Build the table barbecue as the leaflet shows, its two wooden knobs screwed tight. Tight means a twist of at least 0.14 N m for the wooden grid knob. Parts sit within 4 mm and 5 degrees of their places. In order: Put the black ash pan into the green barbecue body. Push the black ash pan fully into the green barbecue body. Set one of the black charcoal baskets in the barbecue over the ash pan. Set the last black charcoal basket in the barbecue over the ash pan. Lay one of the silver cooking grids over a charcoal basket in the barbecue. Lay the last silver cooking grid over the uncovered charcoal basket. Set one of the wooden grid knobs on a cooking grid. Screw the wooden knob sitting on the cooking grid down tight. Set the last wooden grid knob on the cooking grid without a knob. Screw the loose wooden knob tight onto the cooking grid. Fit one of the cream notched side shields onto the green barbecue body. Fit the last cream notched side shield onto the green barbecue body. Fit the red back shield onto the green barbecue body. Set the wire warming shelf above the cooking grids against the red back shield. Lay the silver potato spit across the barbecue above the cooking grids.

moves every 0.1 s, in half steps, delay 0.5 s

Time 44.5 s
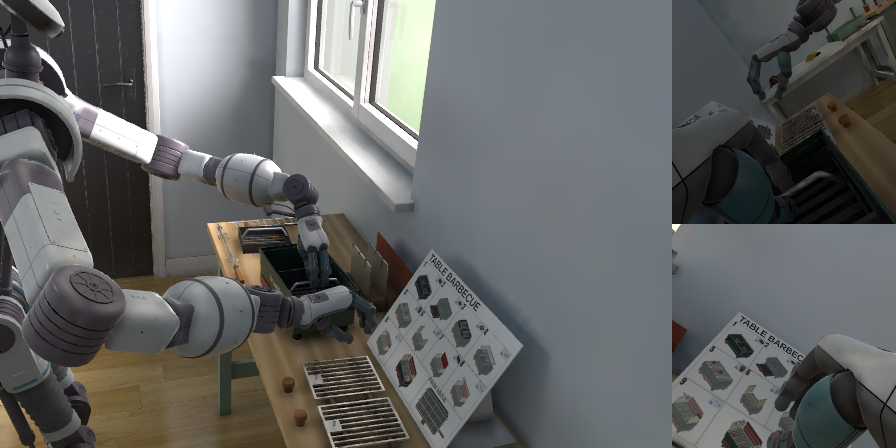C525 R527717576557579522574439528024t522536653i530580655m506581655e416647470 L504732650514595474464530589000t521453653i529433654m506431655e389686738

L498506501
hold
L500502500
hold
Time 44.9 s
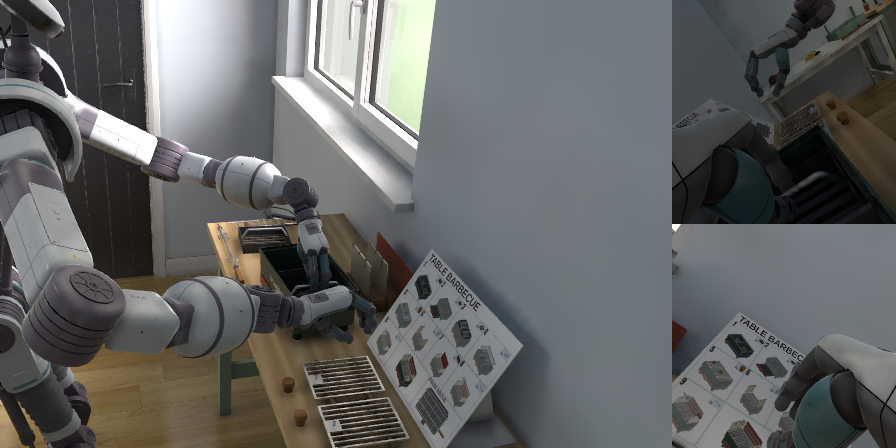C525 R527717577557579522574439528024t522536653i530580655m506581655e416647470 L504735650514595473464530589000t521453653i529433654m506431655e389687737

hold
Lt501489496i500508497m500503499
Lt499500500i500501500m500499500
Lt500504501i500498500
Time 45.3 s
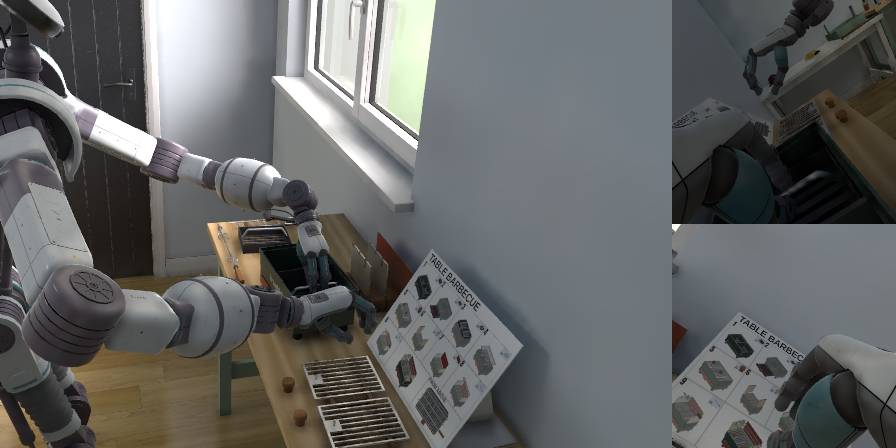C525 R527717576557579522574439528024t522536653i530580655m506581655e416647470 L504736650514595474464530589000t521452652i529434654m506433654e389688737

Lt500504501i500498500m500497501
Li500498500m500498500
Lt500501500i500498500m500498500
Lt500504499i500495500m500495500
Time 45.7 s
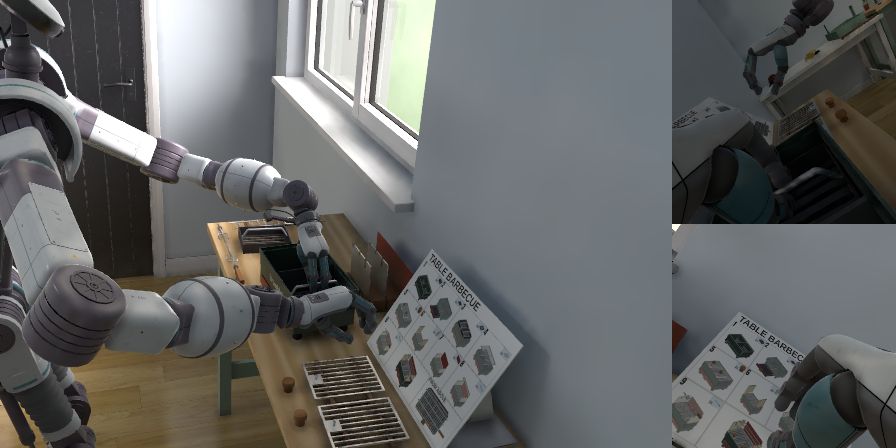C525 R527717577557579522574439528024t522536653i530580655m506581655e416647470 L504736650514595474464530589000t522448651i529436653m506436652e389688737

Lt500509500i500490501m500490501
Lt500511500i500490501m500490501
Lt500507501i500493501
Lt500502501
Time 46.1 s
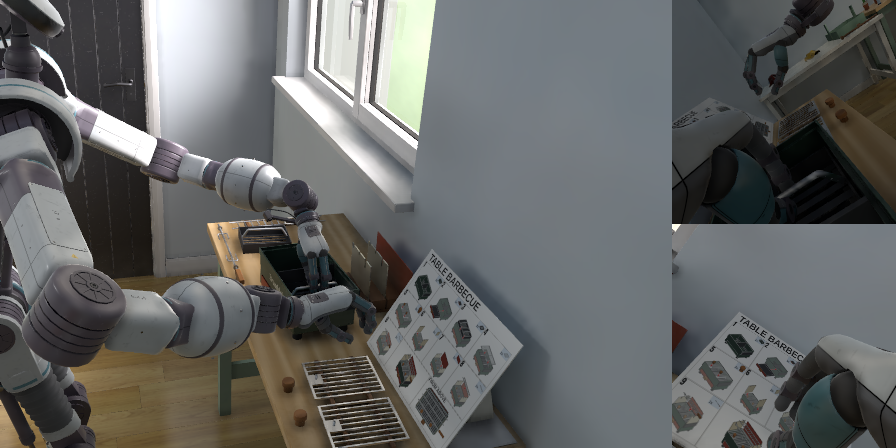C525 R527717577557579522574439528024t522536653i530580655m506581655e416647470 L504736650514595474464530589002t521455653i529432654m506432654e389688737

Li500498500
hold
hold
L500470500t500498500i500501500m500501500
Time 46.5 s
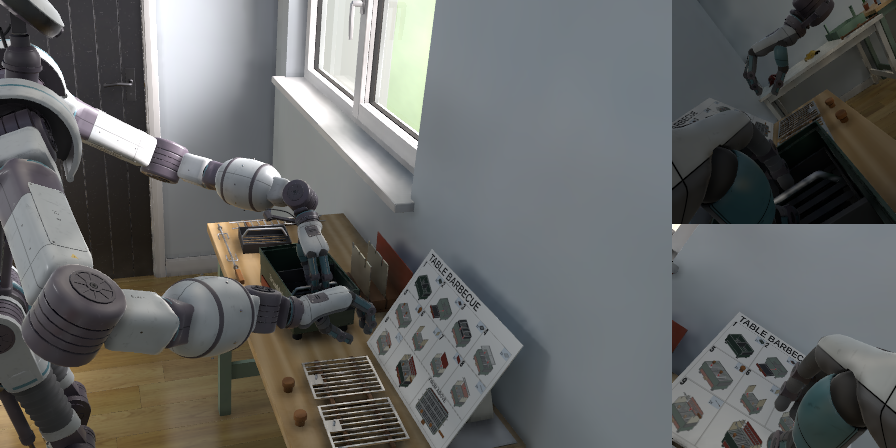C525 R527717576557579522574439528024t522536653i530580655m506581655e416647470 L504736650514595474464530589022t521464653i529422655m506421655e389688737

L499440503
L494416516e502460532
L485418536
L475444567499502503500
L464478594499504503500
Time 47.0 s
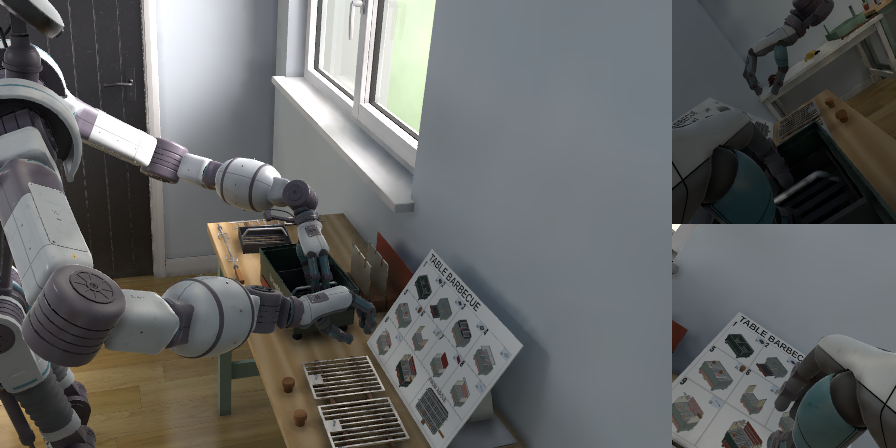C525 R527717576557579522574439528024t522536653i530580655m506581655e416647470 L504736650514595474464530589025t521465654i530420655m506420655e389688737

L458502607e444496554
L460502610500504500500e445492551
L461504607500506500500e448490544
L460508606498506501500e449492539
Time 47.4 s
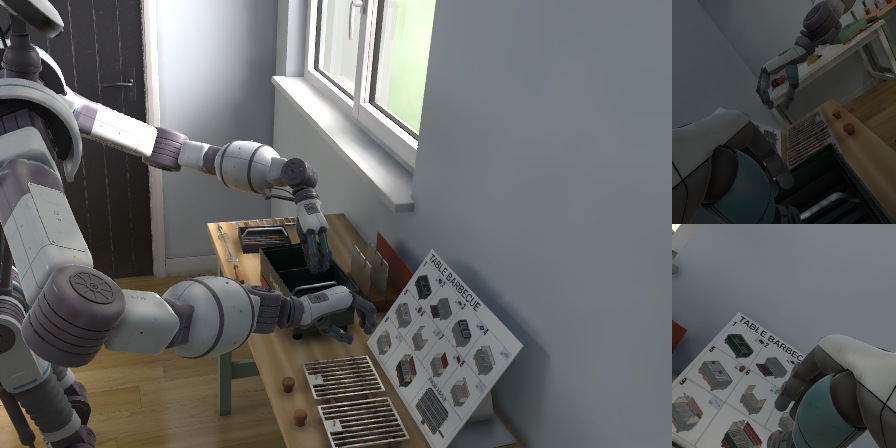C525 R527717576557579522574438528024t522536653i530580655m506581655e416647470 L502719655515595474464530589022t521463653i530421655m506421655e389681743

L460516606499506503500
L460518606
L462520606501504502500
L460524606501506502500e460492526
